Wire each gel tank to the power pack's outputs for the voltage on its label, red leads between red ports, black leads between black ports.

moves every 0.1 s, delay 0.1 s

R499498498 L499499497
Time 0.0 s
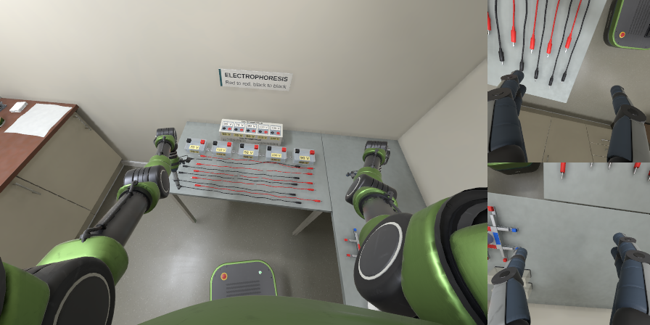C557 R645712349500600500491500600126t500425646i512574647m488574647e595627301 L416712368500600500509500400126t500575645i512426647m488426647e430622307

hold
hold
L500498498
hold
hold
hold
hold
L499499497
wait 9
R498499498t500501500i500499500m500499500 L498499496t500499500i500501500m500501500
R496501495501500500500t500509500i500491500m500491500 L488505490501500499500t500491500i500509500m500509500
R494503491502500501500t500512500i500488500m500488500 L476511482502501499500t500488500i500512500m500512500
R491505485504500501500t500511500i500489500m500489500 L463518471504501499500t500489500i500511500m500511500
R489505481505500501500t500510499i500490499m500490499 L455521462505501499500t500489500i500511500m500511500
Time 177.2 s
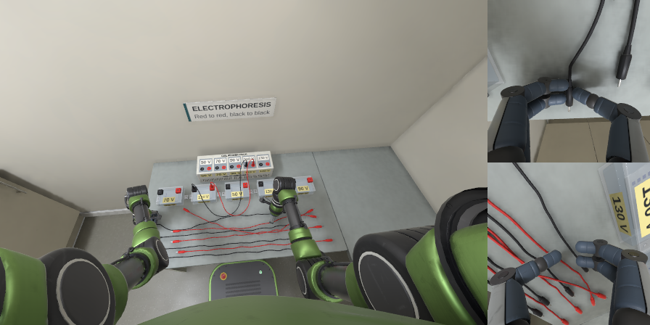C557 R541733324505599512534487593018t500482630i512517630m488517630e555656250 L384741310500600500494500400006t500514630i512491630m488490631e429652261

L501499499t500505500i500495500m500495500
Li500494501m500495500
Li500495500
Lt500500499
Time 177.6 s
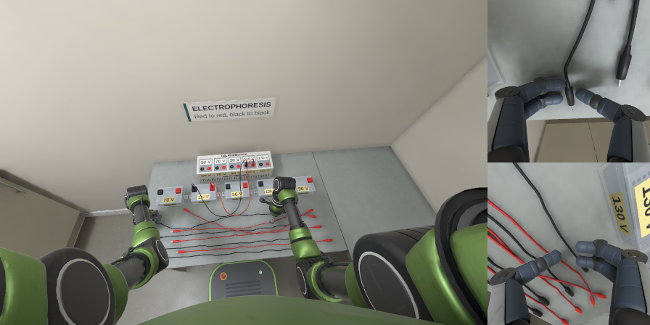C557 R541733324505599512534487593018t500482630i512517630m488517630e555656250 L384741310500600500494500400016t500518630i512486631m488484631e429652261

hold
L500498499
L500491499502500500500
L500483499503500500500
L501477499505500500500
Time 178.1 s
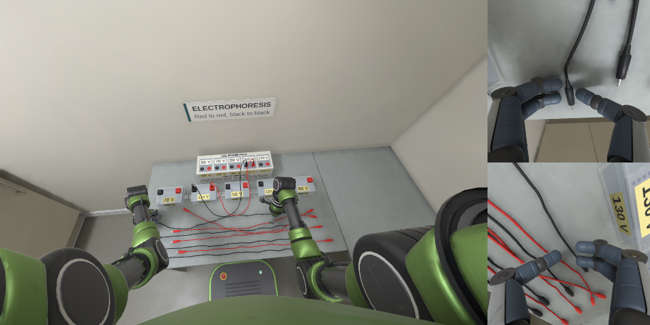C557 R541733324505599512534487593018t500482630i512517630m488517630e555656250 L384740310500600501494501400017t500518629i512483630m488483631e430652260

L501477498505500500500
L501484498
hold
L500497500
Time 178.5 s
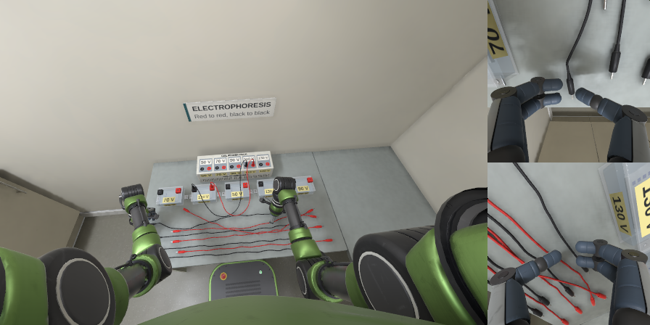C557 R541733324505599512534487593018t500482630i512517630m488517630e555656250 L384733310500600506494506400017t500518629i512483630m488483631e432653256

L500499500
hold
hold
hold
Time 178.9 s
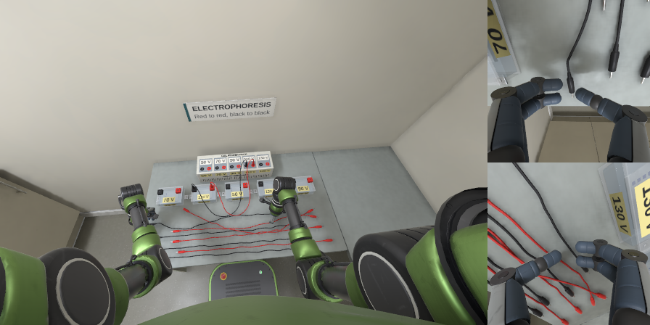C557 R541733324505599512534487593018t500482630i512517630m488517630e555656250 L384733310500600506494506400017t500518629i512483630m488483631e432653255

R505500499501496500500
R510500499502492500500
R515500499502488500500
R516499500502486500500
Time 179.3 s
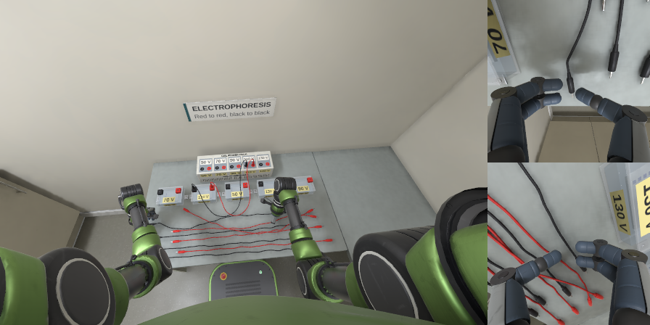C557 R543733324504599514529486595018t500482630i512517630m488517630e555656249 L384733310500600506494506400017t500518629i512483630m488483631e432654255

R517499500502486500500
R517499500503486499500
R517500500503486499500
R517500500503485499500
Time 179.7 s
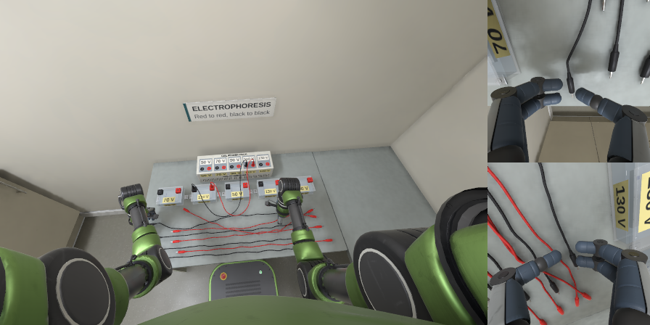C557 R548733324502599517513483598018t500482630i512517630m488517630e555656248 L384733310500600506494506400017t500518629i512483630m488483631e432654255

R517500500502485500500
R517499500502486500500
R515499500502487499500
R513499499502489499500
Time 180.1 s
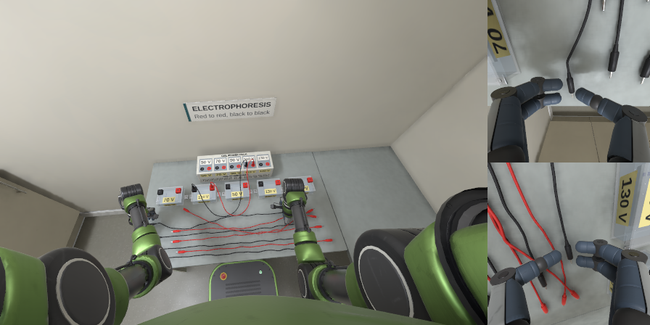C557 R554733325498598520496480598018t500482630i512517630m488517630e555656247 L384733310500600506494506400017t500518629i512483630m488483631e432654255

R509500499
hold
R501500500500499500500
hold
